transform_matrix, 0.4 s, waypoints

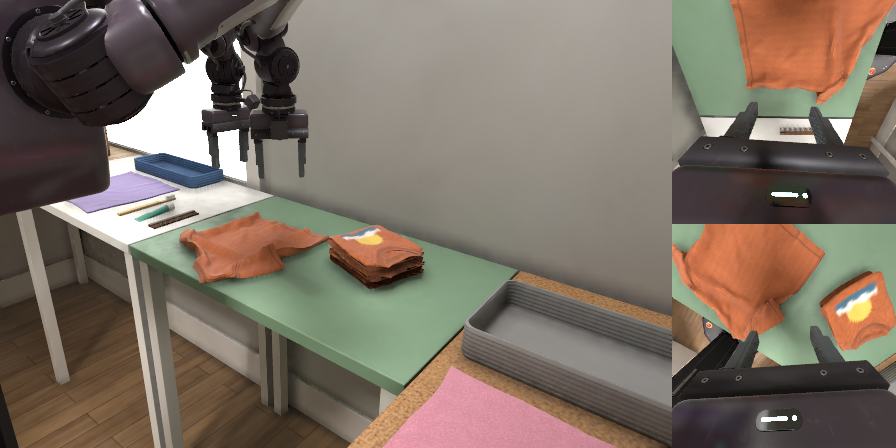R 489 -89 206, 5 2 -100, 70 -71 2, 70. L 533 128 183, 0 0 -100, -100 6 0, 70. Base. Camera -192 -777 482, 72 58 -38, 63 -78 2
right matrix: 0.710 0.703 0.049 0.489 0.703 -0.711 0.018 -0.089 0.047 0.021 -0.999 0.206; gripper: 0.070
left matrix: -0.062 -0.998 -0.001 0.533 -0.998 0.062 0.004 0.128 -0.004 0.002 -1.000 0.183; gripper: 0.070
base: 0.000 0.000 0.000

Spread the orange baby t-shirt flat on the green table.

right matrix: 0.449 0.894 0.001 0.554 0.894 -0.449 0.004 -0.077 0.004 -0.001 -1.000 0.161
left matrix: -0.047 -0.999 -0.001 0.577 -0.999 0.047 0.005 0.125 -0.005 0.001 -1.000 0.144
